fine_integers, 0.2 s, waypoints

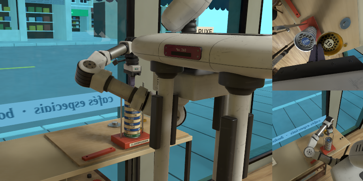R 625 -82 283, 0 0 -100, 98 -21 0, 3. Base. Camera -547 744 583, 79 -58 -21, -59 -81 1
62460,-8161,28340,24421,19746,70,289,0,0,0

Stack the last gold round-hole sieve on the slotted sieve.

57557,-6549,29738,23139,21286,2,0,-2,0,0
